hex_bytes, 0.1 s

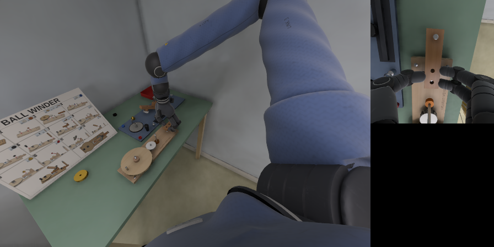R -103 531 507, 3 100 -1, 86 -3 -51, 27, tips 0 -25 158, 15 24 160, -15 24 159. Base. Camera 577, 0 70 71, 100 0 0

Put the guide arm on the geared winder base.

7FF7FB822800800800EB8800800800800800800800800800800800800
